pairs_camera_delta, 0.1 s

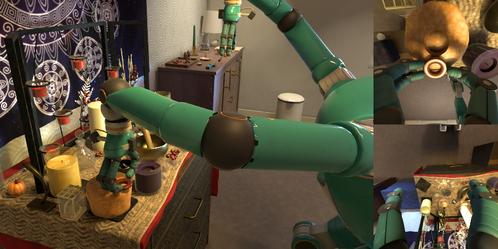R 155 -274 1080, -1 92 39, -32 36 -88, 126, tips 0 -75 146, 12 74 147, -12 74 147. L -160 149 748, -2 92 38, 42 -34 84, 39, tips 0 28 129, 12 -27 130, -12 -28 130. Camera 517, 1 -92 -39

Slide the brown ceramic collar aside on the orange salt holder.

R: position x=+0 y=+0 z=+0 | L: position x=+0 y=+2 z=+1 rotation rx=+0.0 ry=+0.0 rz=-0.1 grip=-15 thumb thumb_x=+0 thumb_y=-3 thumb_z=-1 index index_x=+0 index_y=+2 index_z=-1 middle middle_x=+0 middle_y=+2 middle_z=-1
